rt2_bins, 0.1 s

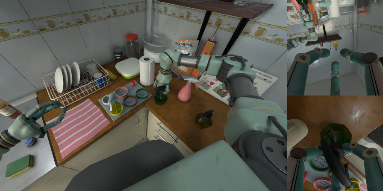R 527 -342 138, 0 0 -100, -58 82 0, 32, tips 0 -24 146, 21 12 146, -21 13 146. L 475 196 298, 50 -87 0, 80 46 -38, 26, tips 0 21 146, 18 -11 147, -18 -10 146. Base. Head -22 49. Camera 99 -30 671, 61 -25 -75, -38 -92 0

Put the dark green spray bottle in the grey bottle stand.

0 126 127 140 128 128 128 224 128 129 128 128 128 128 129 127 127 128 128 128 128 128 128 208 128 128 128 128 128 128 128 128 128 128 128 128 128 128
